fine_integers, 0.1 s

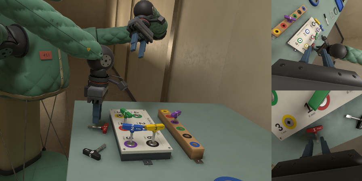R 634 -266 43, 0 0 -100, 38 -92 0, 25. L 688 -106 272, 24 -64 -74, -39 -75 53, 36. Camera 1025 -849 361, -38 88 -28, 90 43 11
63426,-26625,4262,30799,6152,6,2493,68811,-10608,27230,24201,-4008,4750,3564

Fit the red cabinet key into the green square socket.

63428,-26557,3011,30796,6224,0,2387,68826,-10613,27215,24203,-4004,4753,3564
